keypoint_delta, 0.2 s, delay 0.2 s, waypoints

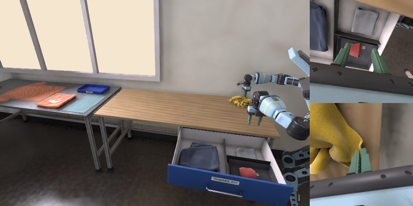R 961 816 1778, -2 99 -10, 13 10 99, 3. L 682 700 1071, -1 100 0, 97 0 -25, 50. Base. Camera 1031, -1 44 90, 100 3 0

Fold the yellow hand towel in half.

R498455499503500507502499499 L500456499500500500500500501 B500500500
